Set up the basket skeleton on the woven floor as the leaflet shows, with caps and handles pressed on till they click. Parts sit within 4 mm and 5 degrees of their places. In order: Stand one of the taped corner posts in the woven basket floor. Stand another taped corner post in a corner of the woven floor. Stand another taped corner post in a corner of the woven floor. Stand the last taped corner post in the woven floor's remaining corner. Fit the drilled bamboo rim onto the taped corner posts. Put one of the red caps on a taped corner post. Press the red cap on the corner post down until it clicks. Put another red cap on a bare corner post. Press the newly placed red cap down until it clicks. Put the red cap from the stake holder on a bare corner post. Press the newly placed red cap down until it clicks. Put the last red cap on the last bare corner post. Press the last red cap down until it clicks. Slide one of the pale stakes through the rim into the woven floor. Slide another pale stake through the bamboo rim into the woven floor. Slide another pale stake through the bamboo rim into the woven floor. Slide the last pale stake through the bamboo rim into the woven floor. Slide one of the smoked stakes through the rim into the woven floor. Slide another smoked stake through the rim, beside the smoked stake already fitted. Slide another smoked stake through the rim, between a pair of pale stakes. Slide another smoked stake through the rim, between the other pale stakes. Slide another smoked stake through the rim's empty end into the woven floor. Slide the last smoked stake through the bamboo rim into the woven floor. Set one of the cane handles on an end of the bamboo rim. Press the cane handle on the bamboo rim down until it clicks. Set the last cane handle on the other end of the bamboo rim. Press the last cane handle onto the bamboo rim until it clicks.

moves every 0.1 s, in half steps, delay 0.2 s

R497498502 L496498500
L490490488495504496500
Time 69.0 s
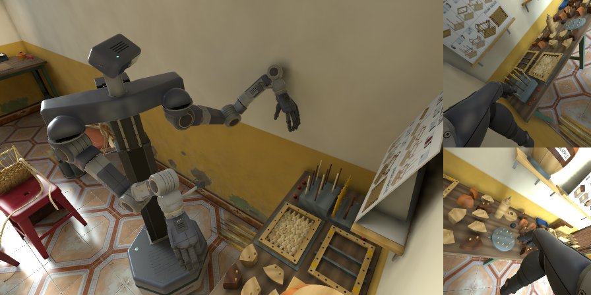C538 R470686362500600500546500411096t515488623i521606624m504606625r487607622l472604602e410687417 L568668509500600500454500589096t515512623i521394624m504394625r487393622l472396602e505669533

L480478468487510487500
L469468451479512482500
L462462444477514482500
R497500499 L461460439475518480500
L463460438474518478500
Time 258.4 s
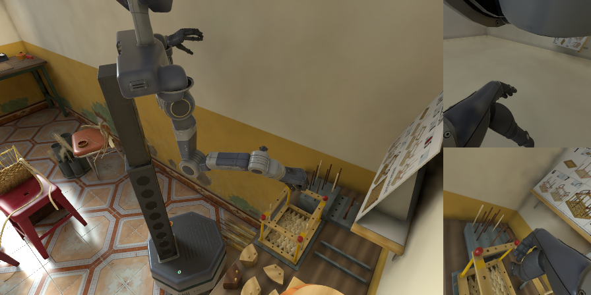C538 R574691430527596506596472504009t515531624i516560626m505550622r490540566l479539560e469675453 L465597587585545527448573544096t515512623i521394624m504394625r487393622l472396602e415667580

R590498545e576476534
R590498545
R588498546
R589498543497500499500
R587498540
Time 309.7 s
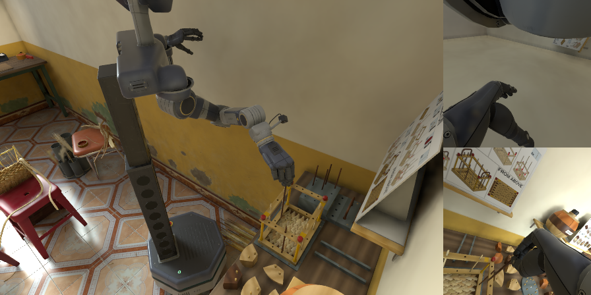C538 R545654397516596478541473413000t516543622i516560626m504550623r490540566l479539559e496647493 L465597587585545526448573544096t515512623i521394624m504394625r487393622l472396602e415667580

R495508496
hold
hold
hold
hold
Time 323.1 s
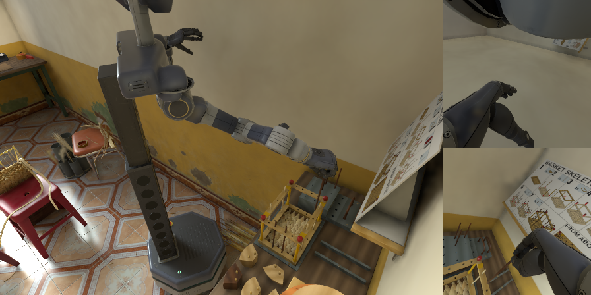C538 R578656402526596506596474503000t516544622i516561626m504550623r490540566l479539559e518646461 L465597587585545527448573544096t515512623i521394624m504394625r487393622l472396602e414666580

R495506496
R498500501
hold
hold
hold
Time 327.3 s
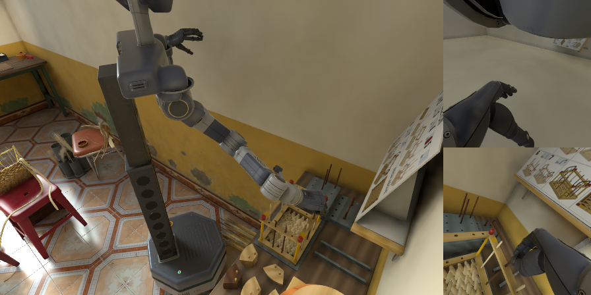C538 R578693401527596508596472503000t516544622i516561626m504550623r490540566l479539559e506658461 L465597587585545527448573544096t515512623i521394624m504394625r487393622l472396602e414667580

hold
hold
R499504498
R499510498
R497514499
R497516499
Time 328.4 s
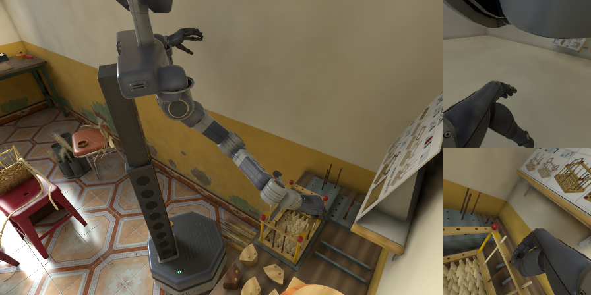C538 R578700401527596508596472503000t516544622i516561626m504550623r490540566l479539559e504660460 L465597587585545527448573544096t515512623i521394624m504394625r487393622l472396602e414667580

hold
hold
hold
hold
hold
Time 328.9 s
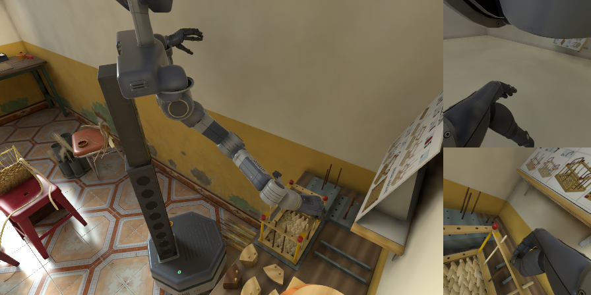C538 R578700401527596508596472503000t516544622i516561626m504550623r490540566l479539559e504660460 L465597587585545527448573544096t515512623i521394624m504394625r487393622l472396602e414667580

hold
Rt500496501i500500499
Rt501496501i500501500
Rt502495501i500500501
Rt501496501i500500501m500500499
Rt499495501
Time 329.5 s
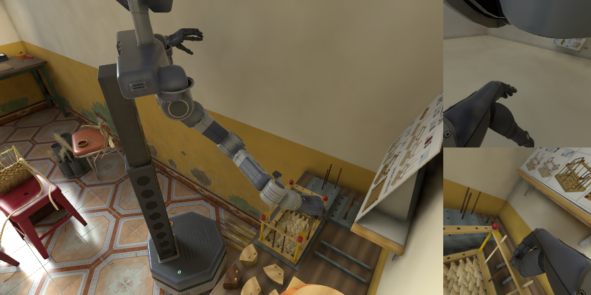C538 R578700401527596508596472503001t517540623i516562626m504550623r490540566l479539559e504660460 L465597587585545527448573544096t515512623i521394624m504394625r487393622l472396602e414667580

Rt498494501
Rt498494501
Rt498494501
Rt498494501
Rt499494501
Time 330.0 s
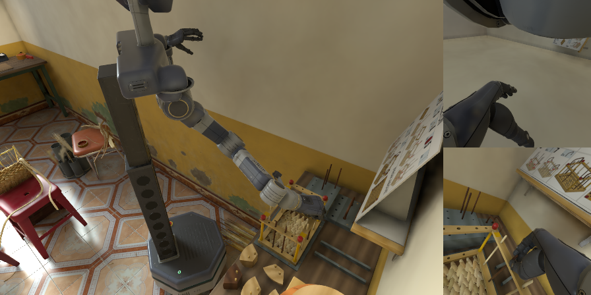C538 R578700401527596508596472503007t516533624i516561626m504550621r490540566l479539559e504660460 L465597587585545527448573544096t515512623i521394624m504394625r487393622l472396602e414667580

Rt499495500
hold
R499496498t501509499i500497499m501492488
R502486499t501511498i501491497m502490461
R505472497t501505500i500497499m502495455
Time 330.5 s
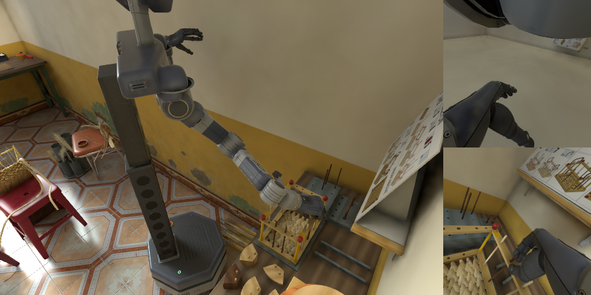C538 R578700401527596508596472503014t514526625i516561626m504550621r490540566l479539559e504660460 L465597587585545527448573544096t515512623i521394624m504394625r487393622l472396602e414667580

R502462496t500504499i500495499e517486501
R499460498t501511496i502489496m500503487r500501498l500500498e517486504
R498474501t500502500i500499500m500501498r500501500l500500501
Rt501508498i501495498m500500498r500500498l500500499
Rt500496502i499506502m500501500r500500501l500500501
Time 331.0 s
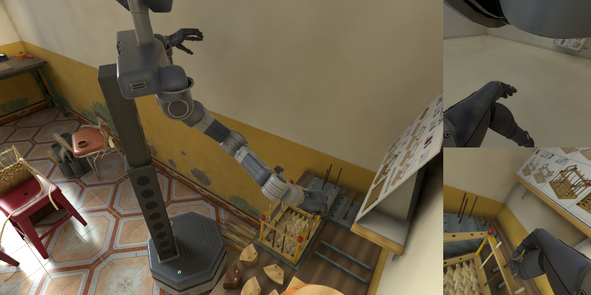C538 R578691401528596508596472503000t516539622i517550623m506543574r490540565l479539559e507657460 L465597587585545527448573544096t515512623i521394624m504394625r487393622l472396602e414667580

Rt500497502i499506502
Rt499491502m500496501
Rm500500505
Rt499495500m500501507
Rm500502508
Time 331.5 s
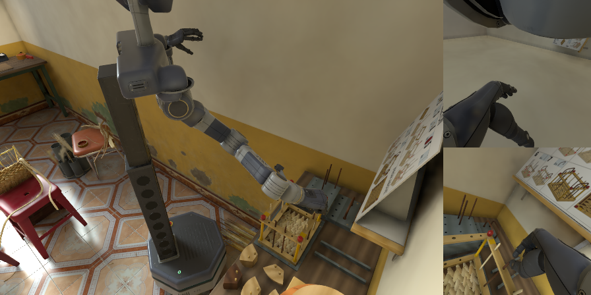C538 R578691401527596508596472503001t515533625i516557626m506542574r490541566l479539559e507657460 L465597587585545527448573544096t515512623i521394624m504394625r487393622l472396602e414667580

hold
Rm500499504
Rm499499504
Rm499499504
Rm500499504
Rm500499504
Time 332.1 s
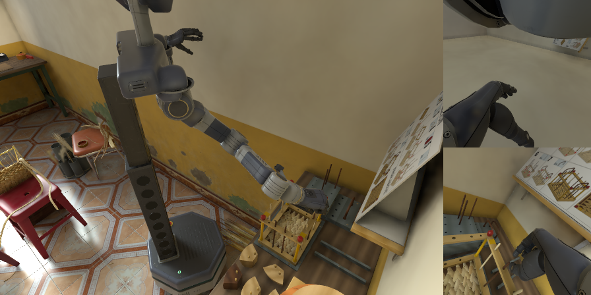C538 R578691401527596508596472503004t514530625i516558626m505542587r490541566l479539559e507657460 L465597587585545527448573544096t515512623i521394624m504394625r487393622l472396602e414667580

Rm500499504
Rm500500504
Rm500500504
R500498504m500500504
R515498531m500500504
R531498561m500500504
R541498583498500501500m500500504
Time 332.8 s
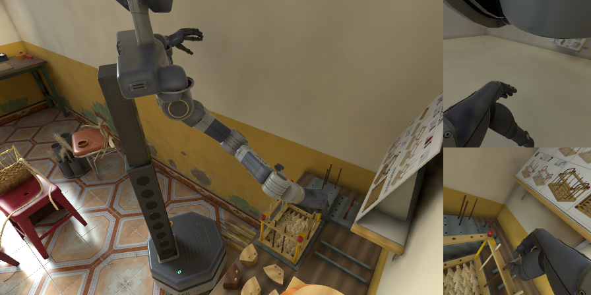C538 R581691405527596509596472503004t514530625i516558626m506541595r490541566l479539559e507657462 L465597587585545527448573544096t515512623i521394624m504394625r487393622l472396602e414667580

R547498593m500500504e484492553
R548496595m500500504e487488551
R548496595m500501504e487486546
R548498595m500501504e489484542
R548498595m500501504e494482539
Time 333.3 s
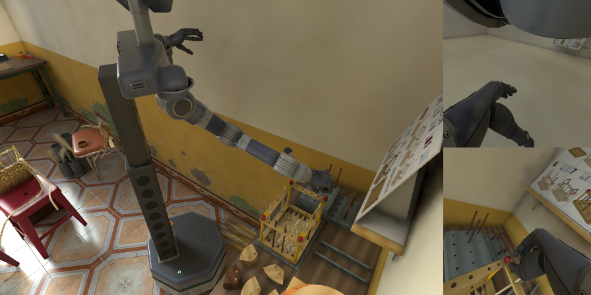C538 R593691429527596508596473503004t514530625i516558626m506541601r490541566l479539559e502655476 L465597587585545527448573544096t515512623i521394624m504394625r487393622l472396602e414667580

R547498593498500501500m499501504e496480535
R547498593m499501504e501476532
R543498582m500501504e504476526
R533498564499498498500m500501504e506478520
R517496534m500502504e505488511
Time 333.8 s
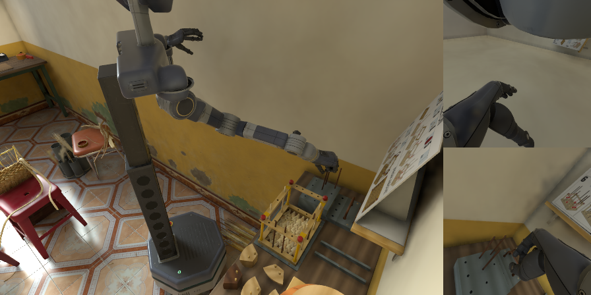C538 R608691456526596507596474503005t514530625i516558626m505543608r490541566l479539559e502649485 L465597587585545527448573544096t515512623i521394624m504394625r487393622l472396602e414667580

Rm499502504
Rm500502504
R498500497m500502504
Rm500502504
Rm500502504
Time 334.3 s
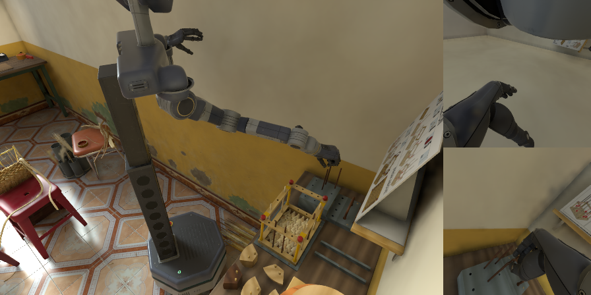C538 R610690459527596507596473504006t514530625i516558626m505546615r490541566l479539559e502648487 L465597587585545527448573544096t515512623i521394624m504394625r487393622l472396602e414667580

Rm500502504
Rm500503504
Rm500503504
hold
hold
hold
R498500497
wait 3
R502516496500502500500
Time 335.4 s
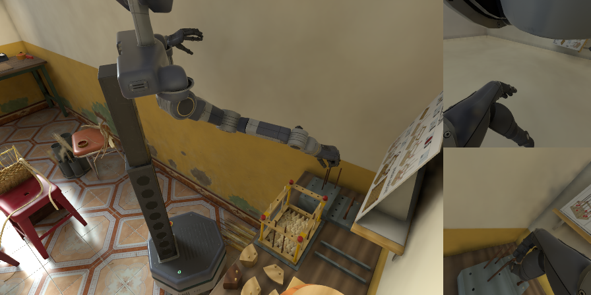C538 R609691459527596507596473504009t514530625i516558626m505550622r490541566l479539559e502648486 L465597587585545526448573544096t515512623i521394624m504394625r487393622l472396602e414667580

R505534497
R503538498
R499530498
R494520499
R491510501
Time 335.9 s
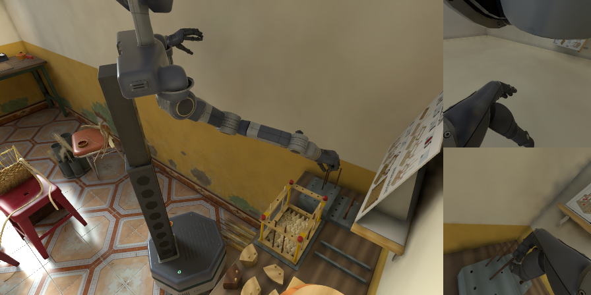C538 R610698458527596507596473503009t514530625i516558626m505550622r490541566l479539559e502650484 L465597587585545526448573544096t515512623i521394624m504394625r487393622l472396602e414667580

R494502502
hold
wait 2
Rt501506499
Rt501508498
Rt501508498
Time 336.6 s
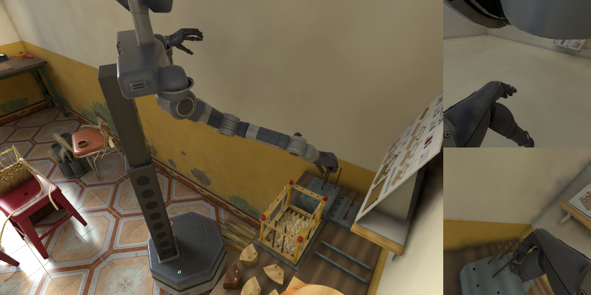C538 R610700459527596506596473503008t514531624i516558626m505550622r490541566l479539559e501651484 L465597587585545527448573544096t515512623i521394624m504394625r487393622l472396602e414667580

Rt501507498
Rt501506499
Rt501505499
Rt501505499
Rt500505498
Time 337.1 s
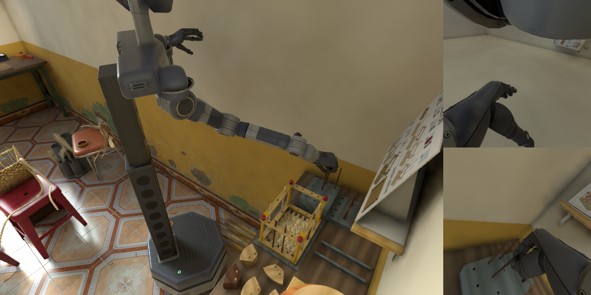C538 R610700459527596506596473503000t516540623i516559626m505550622r490541566l479539559e501651484 L465597587585545527448573544096t515512623i521394624m504394625r487393622l472396602e414667580

hold
Rt500504499
Ri500498499
hold
R497494499
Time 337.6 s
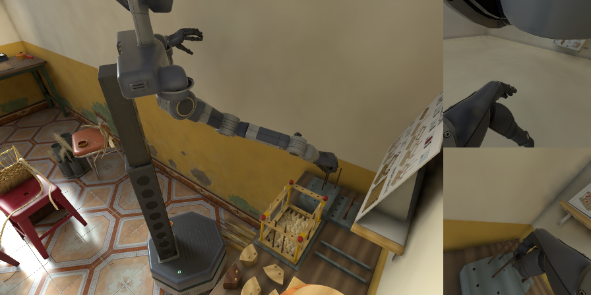C538 R610700459527596506596473503000t516542622i516560626m505550622r490541566l479539559e501651484 L465597587585545526448573544096t515512623i521394624m504394625r487393622l472396602e414667580

R497472499
R499448498
R499436498e512474519
R497432499e513470520
R497422499e513468518
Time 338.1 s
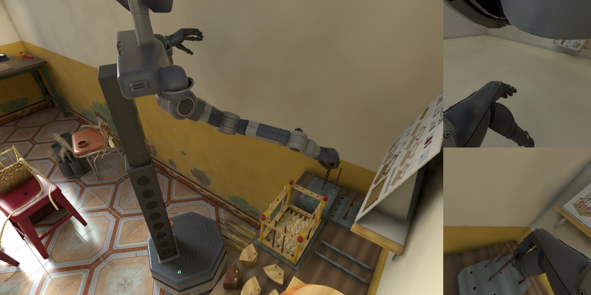C538 R610688459527596506596473503000t516542622i516560626m505551622r490541566l479539559e502648487 L465597587585545527448573544096t515512623i521394624m504394625r487393622l472396602e414667580

R498412497e518464517
R498402497
R495396496
R480400487
R458414475e510468515
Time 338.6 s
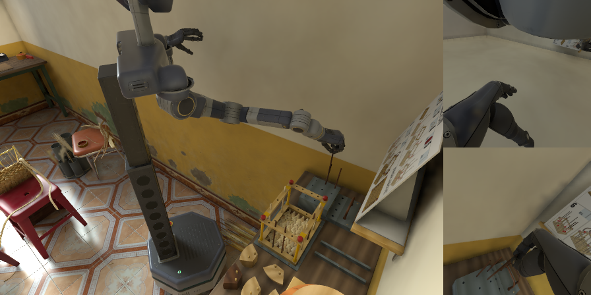C538 R609665459527596506596473503000t516542622i516560626m505551622r490541566l479539559e506638491 L465597587585545527448573544096t515512623i521394624m504394625r487393622l472396602e414667580

R432446460e495488515
R413480449e484512505
R405498444e481522500
R405500444e486522497
R404502442e492522491
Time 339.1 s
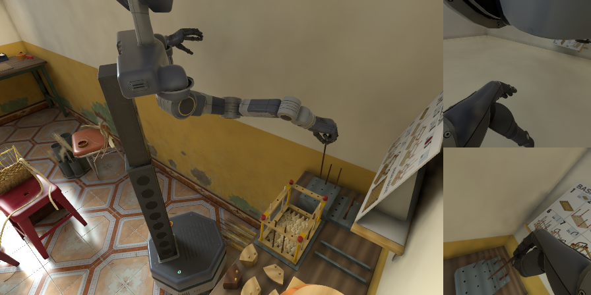C538 R588652447527596506596472503000t516542622i516560626m505551622r490541566l479539559e504638494 L465597587585545527448573544096t515512623i521394624m504394625r487393622l472396602e414666580

R404504442e496520486
R405502444e503518482
R403502443e510516475
R403502443e517516468
R409506446e521514463
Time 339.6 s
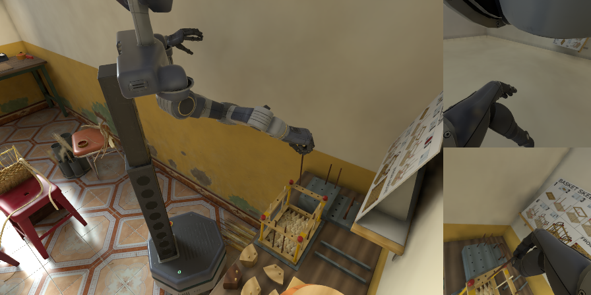C538 R561652432527596506596472503000t516542622i516560626m505551622r490541566l479539559e503643490 L465597587585545526448573544096t515512623i521394624m504394625r487393622l472396602e414667580

R433524457
R460536474
R480526487
hold
hold
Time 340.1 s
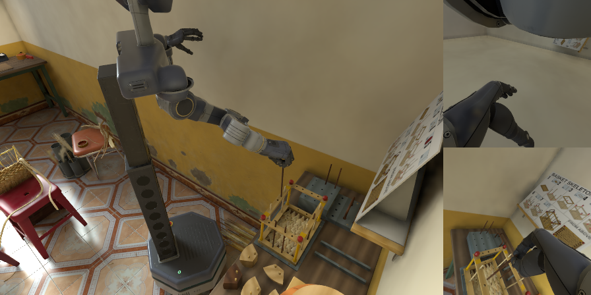C538 R549658425527596506596473503000t516542622i516560626m505551622r490541566l479539559e504647485 L465597587585545527448573544096t515512623i521394624m504394625r487393622l472396602e414667580

R499500498
hold
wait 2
R499502498499500503500
R499502498499500506500
hold
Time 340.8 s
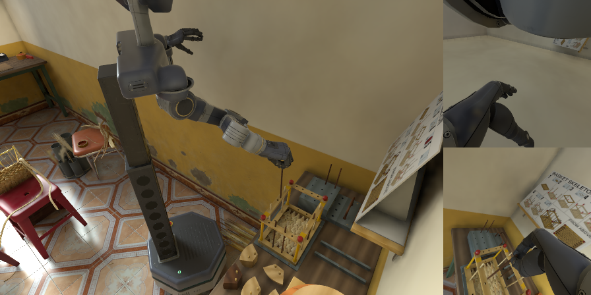C538 R549658425526596506596473503000t516542622i516560626m505551622r490541566l479539559e504648484 L465597587585545527448573544096t515512623i521394624m504394625r487393622l472396602e414667580

R496500498499500503500
R496502498499500506500
hold
hold
hold
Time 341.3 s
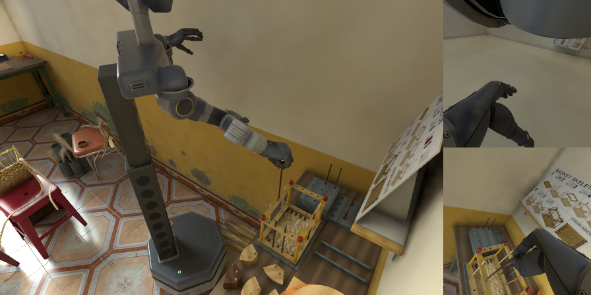C538 R548659425522597505597478504000t516542622i516560626m505551622r490541566l479539559e504648484 L465597587585545526448573544096t515512623i521394624m504394625r487393622l472396602e414667580

hold
hold
hold
hold
hold
R497506499
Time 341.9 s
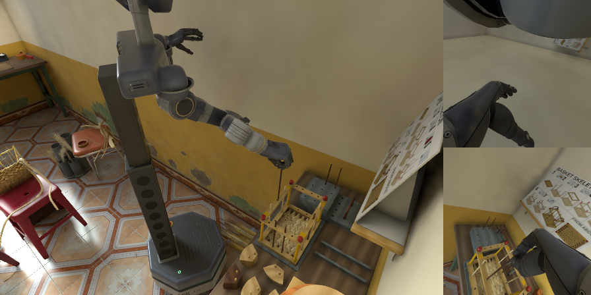C538 R548659425522597505598478504000t516542622i516560626m505551622r490541566l479539559e504648484 L465597587585545527448573544096t515512623i521394624m504394625r487393622l472396602e414667580

R496512500
R497514499
R496516498
R498526497
R499538498e481506512
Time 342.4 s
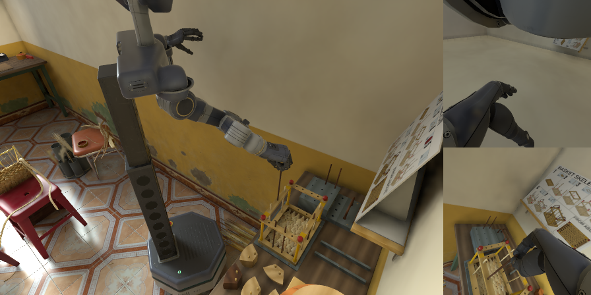C538 R548662425522597505597478504000t516542622i516560626m505551622r490541566l479539559e502649485 L465597587585545527448573544096t515512623i521394624m504394625r487393622l472396602e414667580

R499558498501500502500e472508515
R499578498e462514515
R499588498e462516515
R498588497e467514511
R501576497e477510508
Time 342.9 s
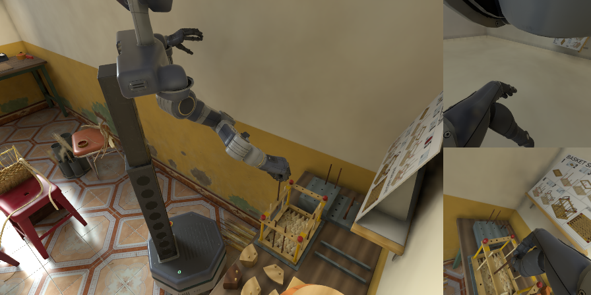C538 R548682425521598506598479504000t516542622i516560626m505551622r490541566l479539559e494653488 L465597587585545527448573544096t515512623i521394624m504394625r487393622l472396602e415667580

R501558497e484506505
R499532498
hold
hold
hold
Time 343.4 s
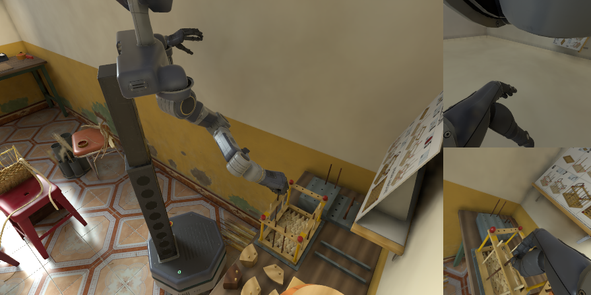C538 R549693425521598506598479503000t516542622i516560626m505551622r490541566l479539559e490654489 L465597587585545527448573544096t515512623i521394624m504394625r487393622l472396602e415666580

hold
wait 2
R499504498
R499510498501500502500
R498514497
R498516497
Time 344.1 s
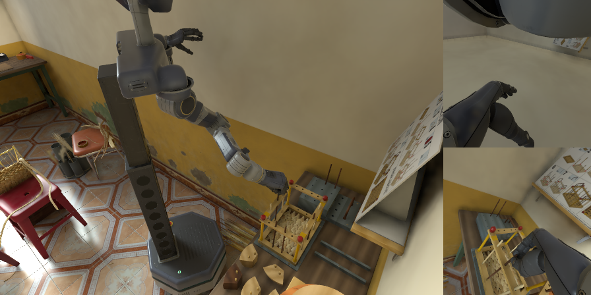C538 R549693425521598506598479503000t516542622i516560626m505551622r490541566l479539559e490654489 L465597587585545526448573544096t515512623i521394624m504394625r487393622l472396602e415667580

R499522498
R500524500
R499516498
hold
hold
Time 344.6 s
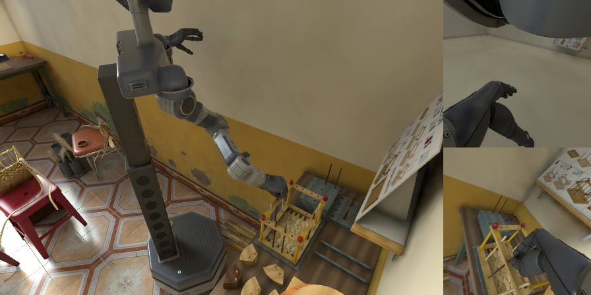C538 R549699425520598506598480503000t516542622i516560626m505551622r490541566l479539559e489655489 L465597587585545527448573544096t515512623i521394624m504394625r487393622l472396602e415667580

hold
hold
hold
hold
Rt501498499i500501500
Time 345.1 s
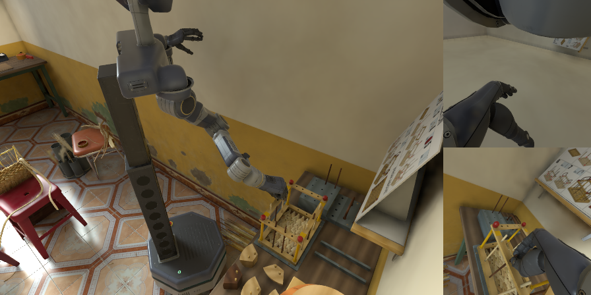C538 R549699425520598506598480503000t516542622i516560626m505551622r490541566l479539559e489655489 L465597587585545527448573544096t515512623i521394624m504394625r487393622l472396602e415667580

Ri500501500
Ri500499500
Rt501497500
Rt499495501i499500500
Ri500501500
Ri500501500
